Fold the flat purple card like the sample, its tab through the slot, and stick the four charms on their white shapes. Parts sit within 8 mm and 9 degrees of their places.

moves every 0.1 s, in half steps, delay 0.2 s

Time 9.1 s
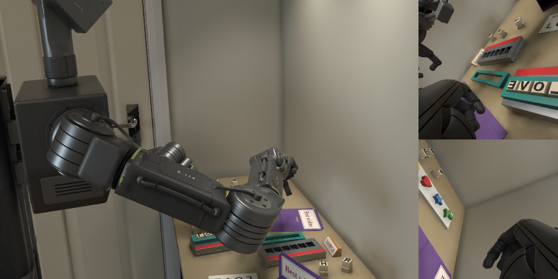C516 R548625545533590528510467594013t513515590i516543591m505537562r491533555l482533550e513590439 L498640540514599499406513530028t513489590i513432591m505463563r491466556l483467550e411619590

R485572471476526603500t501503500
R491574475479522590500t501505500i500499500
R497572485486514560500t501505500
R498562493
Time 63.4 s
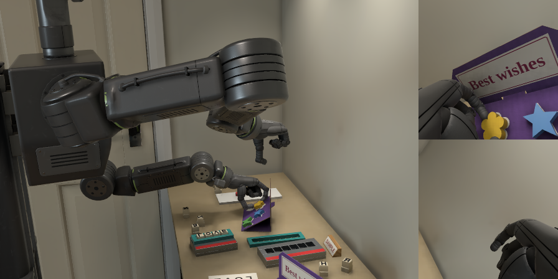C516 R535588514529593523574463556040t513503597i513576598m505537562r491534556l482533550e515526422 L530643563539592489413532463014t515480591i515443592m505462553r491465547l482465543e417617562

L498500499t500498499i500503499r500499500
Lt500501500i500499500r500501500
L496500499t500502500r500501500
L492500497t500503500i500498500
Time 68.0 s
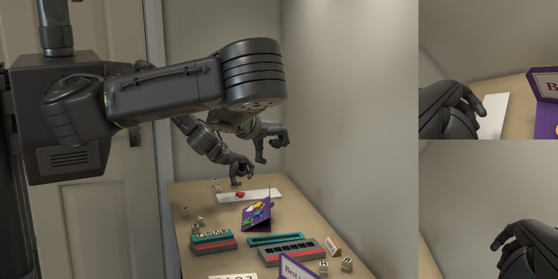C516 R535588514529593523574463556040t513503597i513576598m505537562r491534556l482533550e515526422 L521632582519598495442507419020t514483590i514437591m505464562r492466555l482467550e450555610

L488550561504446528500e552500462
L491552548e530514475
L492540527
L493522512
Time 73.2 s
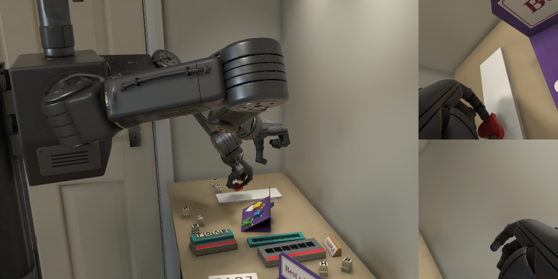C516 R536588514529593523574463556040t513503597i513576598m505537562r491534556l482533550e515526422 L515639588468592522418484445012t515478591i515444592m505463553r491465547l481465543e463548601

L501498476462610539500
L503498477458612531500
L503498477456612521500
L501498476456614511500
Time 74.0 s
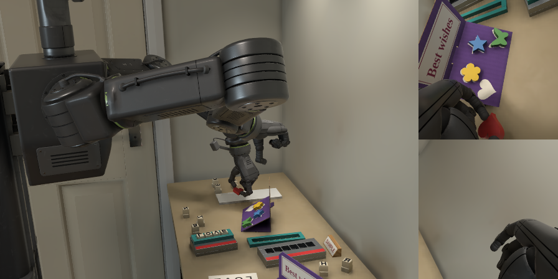C516 R535588514529593523574463556040t513503597i513576598m505537562r491534556l482533550e515526422 L516639580473591530442460571012t515478591i515444592m505463553r491465547l481465543e456551606

L497502478484620475500
L496504476490620470500
L496504476497618465500e497516498
L497506478501616460500e498508499
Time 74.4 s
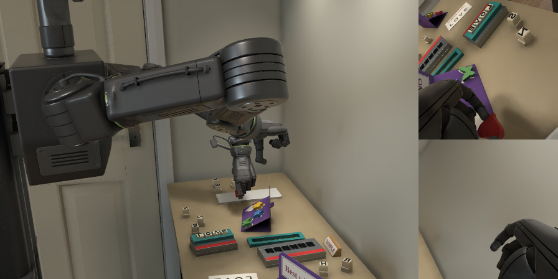C516 R535588514529593523574463556040t513503597i513576598m505537562r491534556l482533550e515526422 L517639576509597525507475596012t515478591i515444592m505463553r491465547l481465543e454558606

L500508474504610455500e493506502
L502510474507602455500e493508502
L506512472505576461500e494510501
L511512473502546471500
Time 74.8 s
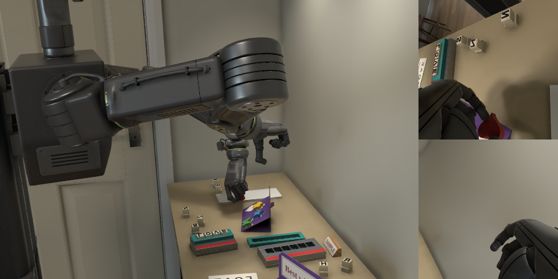C516 R535588514529593523574463556040t513503597i513576598m505537562r491534556l482533550e515526422 L518641572540591511554467578012t515478591i515444592m505463553r491465547l481465543e454559606

L509508479499522484500
L504504488500508493500
hold
hold
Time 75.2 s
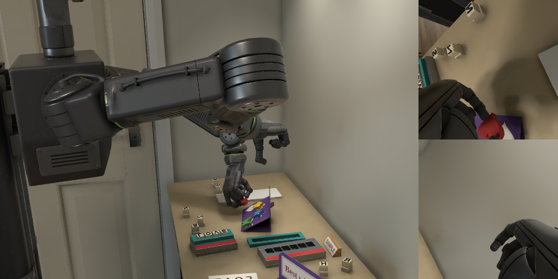C516 R535588514529593523574463556040t513503597i513576598m505537562r491534556l482533550e515526422 L520642567556583499567456560012t515478591i515444592m505463553r491465547l481465543e453561606

hold
L503504500
L507510500
L512516501501500498500
L513518500
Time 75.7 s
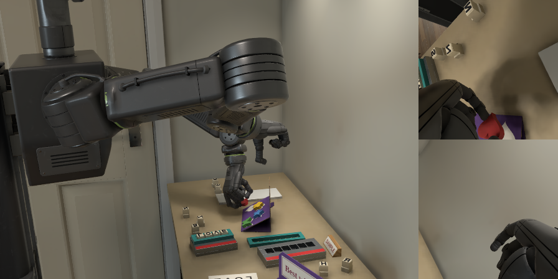C516 R535588514529593523574463556040t513503597i513576598m505537562r491534556l482533550e515526422 L521643567556583499567456560012t515478591i515444592m505463553r491465547l481465543e454561606

L511514499503498500500
L508510499
L506510499
L504510498
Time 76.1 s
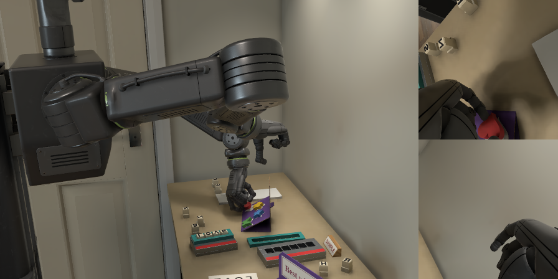C516 R535588514529593523574463556040t513503597i513576598m505537562r491534556l482533550e515526422 L523646567556583500567455559012t515478591i515444592m505463553r491465547l481465543e455563604

hold
Lt501493497i501507497r500499500
L500502500t500498499i500503499r500499500
L500500500t500501500i500499500r500501500
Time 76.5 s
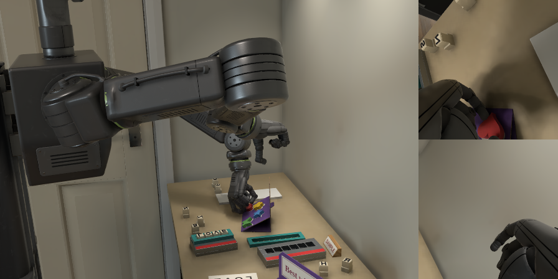C516 R535588514529593523574463556040t513503597i513576598m505537562r491534556l482533550e515526422 L524647567556583501566455560012t515479591i515444592m505463553r491465547l481465543e456564603

L500498503t500502500r500501500
L502496504t500503500i500498500
L505494506t500503500i500497500
L504492505t499504500i499495500m500500501r500500501l500500501
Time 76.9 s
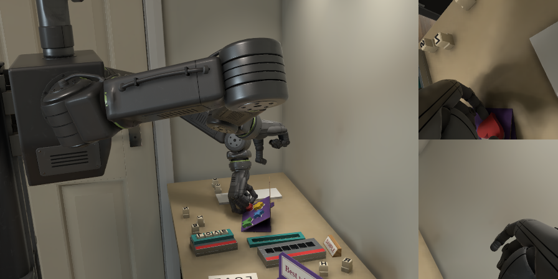C516 R535588514529593523574463556040t513503597i513576598m505537562r491534556l482533550e515526422 L524647567556583501566455560014t515479590i515443592m505463553r491465547l482465542e456564603

L499490502m500501505r500501503l501502502
L493488500t499501500m500501506l500501503
L487484497m500501506r500501506l501502505
L484480498m500500505
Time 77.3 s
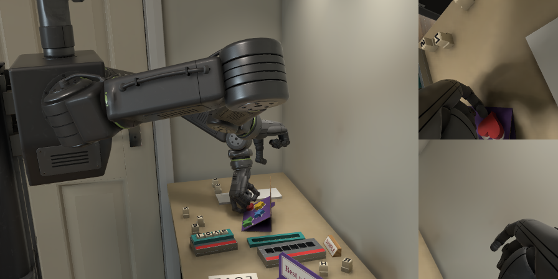C516 R535588514529593523574463556040t513503597i513576598m505537562r491534556l482533550e515526421 L525646568556583501566455560020t514484590i514438592m505463556r491466549l482466544e456563603

L484478498l500500503
L486480499r500500502l500500501
L490486500r500500502l500500501
hold
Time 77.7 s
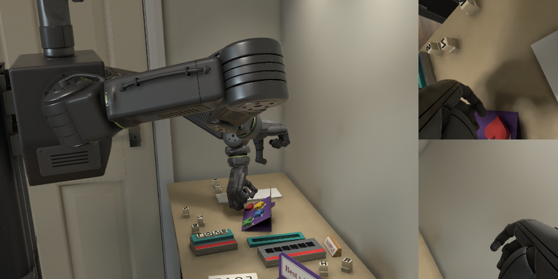C516 R535588514529593523574463556040t513503597i513576598m505537562r491534556l482533550e515526421 L522643568556583501566455560020t514483590i514438592m505464562r491466554l482467548e454561605

Ll500500501
hold
hold
L492486497
L485468493t500503500i499497500
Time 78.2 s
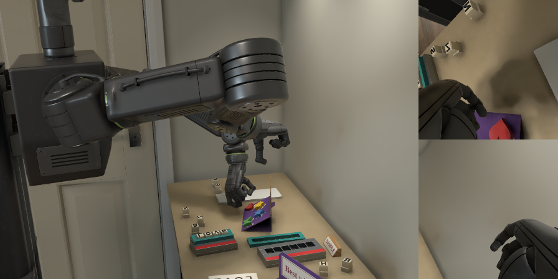C516 R535588514529593523574463556040t513503597i513576598m505537562r491534556l482533550e515526422 L522642568556583501566455560020t514483590i514438592m505464562r491466556l482467550e454561606

L476442482t499508501i498492500e487466517
L471420465t499513507i499487507e489456517
L470410444e496454512
L473408426500502500500e509458502
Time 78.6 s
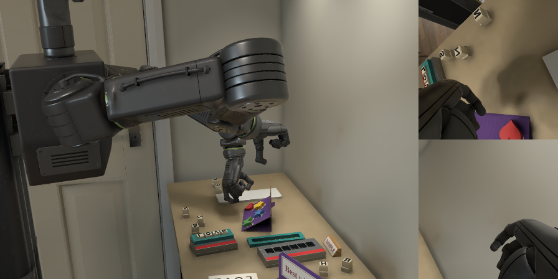C516 R535588514529593523574463556040t513503597i513576598m505537562r491534556l482533550e515526422 L519636567556583501566455560027t513488591i513433592m505464562r491466556l482467550e452559608

L480416414i500499501e522462491
L487426412
L493444424
L496462444
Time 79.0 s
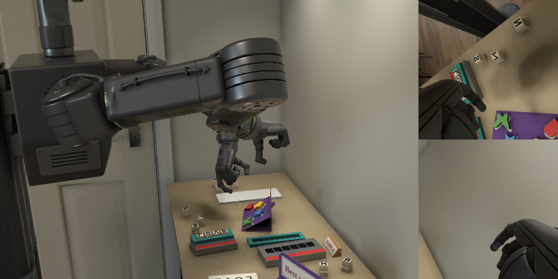C516 R535588514529593523574463556040t513503597i513576598m505537562r491534556l482533550e515526422 L516621555556583501566454559040t513497597i513424599m505464562r491466556l482467550e452551609

L497478468
hold
L496496495
hold
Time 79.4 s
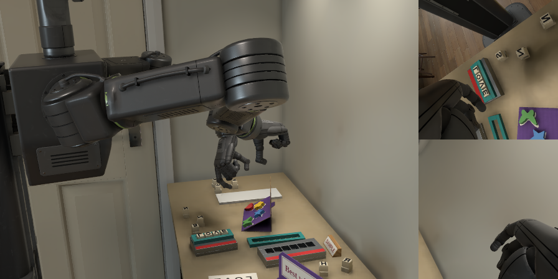C516 R535588514529593523574463556040t513503597i513576598m505537562r491534556l482533550e515526422 L515614546556583501567454559040t513497597i513425598m505464562r491466556l482467550e457547606

hold
hold
hold
hold
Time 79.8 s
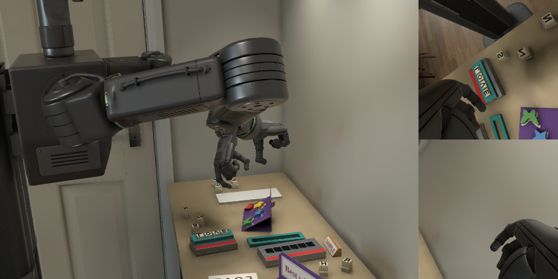C516 R535588514529593523574463556040t513503597i513576598m505537562r491534556l482533550e515526422 L515614545556583500567455559040t513497597i513425598m505464562r491466556l482467550e457547606

hold
hold
hold
hold
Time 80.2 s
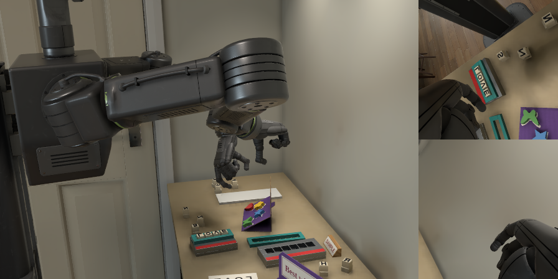C516 R535588514529593523574463556040t513503597i513576598m505537562r491534556l482533550e515526422 L515614545556583500567455559040t513497597i513425598m505464562r491466556l482467550e457547606

done
